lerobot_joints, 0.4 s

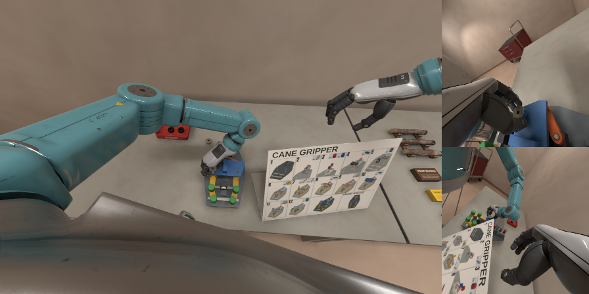R joints 86 57 -74 100 110 -70 -40, 464 -210 1112, 1 0 -100, 19 98 0, 44, tips 15 17 124, 24 76 125, 7 76 125. L joints 72 10 -102 75 93 -105 -149, 352 119 871, -6 5 -100, 78 -62 -8, 24, tips 14 -26 125, 24 -65 125, 7 -65 125. Torso joints 383. Base. Head 16 57. Camera 111 19 1426, 52 15 -84, 27 -96 0
{"right_j1.pos": 85.5, "right_j2.pos": 56.7, "right_j3.pos": -73.8, "right_j4.pos": 99.5, "right_j5.pos": 109.5, "right_j6.pos": -69.8, "right_j7.pos": -39.5, "right_grip.pos": 46, "right_thumb_x.pos": 15.0, "right_thumb_y.pos": 17.4, "right_thumb_z.pos": 124.4, "right_index_x.pos": 23.7, "right_index_y.pos": 76.2, "right_index_z.pos": 125.2, "right_middle_x.pos": 6.8, "right_middle_y.pos": 75.9, "right_middle_z.pos": 125.2, "left_j1.pos": 71.8, "left_j2.pos": 10.3, "left_j3.pos": -102.0, "left_j4.pos": 74.9, "left_j5.pos": 92.9, "left_j6.pos": -105.5, "left_j7.pos": -149.2, "left_grip.pos": 25, "left_thumb_x.pos": 14.2, "left_thumb_y.pos": -26.5, "left_thumb_z.pos": 124.7, "left_index_x.pos": 23.8, "left_index_y.pos": -64.9, "left_index_z.pos": 125.4, "left_middle_x.pos": 6.6, "left_middle_y.pos": -65.1, "left_middle_z.pos": 125.5, "t1.pos": 383.0, "forward.pos": 0.0, "left.pos": 0.0, "turn_left.pos": 0.0, "pan.pos": 16.0, "tilt.pos": 57.3}

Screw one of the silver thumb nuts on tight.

{"right_j1.pos": 85.7, "right_j2.pos": 56.8, "right_j3.pos": -73.8, "right_j4.pos": 99.6, "right_j5.pos": 109.5, "right_j6.pos": -69.9, "right_j7.pos": -39.4, "right_grip.pos": 45, "right_thumb_x.pos": 15.3, "right_thumb_y.pos": 17.0, "right_thumb_z.pos": 124.3, "right_index_x.pos": 23.7, "right_index_y.pos": 76.0, "right_index_z.pos": 125.2, "right_middle_x.pos": 6.7, "right_middle_y.pos": 76.6, "right_middle_z.pos": 125.0, "left_j1.pos": 68.6, "left_j2.pos": 21.1, "left_j3.pos": -92.1, "left_j4.pos": 75.5, "left_j5.pos": 105.0, "left_j6.pos": -95.1, "left_j7.pos": -121.9, "left_grip.pos": 32, "left_thumb_x.pos": 14.9, "left_thumb_y.pos": -22.4, "left_thumb_z.pos": 124.9, "left_index_x.pos": 24.0, "left_index_y.pos": -70.1, "left_index_z.pos": 125.4, "left_middle_x.pos": 6.6, "left_middle_y.pos": -69.8, "left_middle_z.pos": 125.6, "t1.pos": 382.1, "forward.pos": 0.0, "left.pos": 0.0, "turn_left.pos": 0.0, "pan.pos": 15.9, "tilt.pos": 57.3}
